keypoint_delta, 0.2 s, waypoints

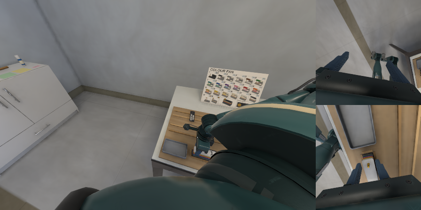R 208 538 264, 0 100 0, 29 0 96, 41. L -493 212 33, 0 100 0, 82 0 57, 110. Base. Head -35 41. Camera 612, 0 66 75, 100 0 0

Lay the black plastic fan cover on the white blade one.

R501480503499501499499501499 L500500500 B500500500
